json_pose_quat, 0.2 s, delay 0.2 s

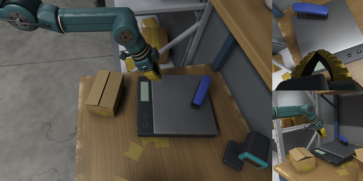R 542 -133 1000, 48 -12 -87, -25 -97 0, 0. Base. Camera 402 -517 1519, 8 54 -84, 99 -14 1
{"arm": {"position": [0.542, -0.133, 1.000], "rotation": [0.032, 0.959, -0.120, 0.256], "gripper": 0.000}, "base": [0.000, 0.000, 0.000]}

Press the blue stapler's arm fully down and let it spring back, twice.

{"arm": {"position": [0.543, -0.133, 1.000], "rotation": [0.032, 0.959, -0.120, 0.255]}, "base": [0.111, 0.001, 0.001]}
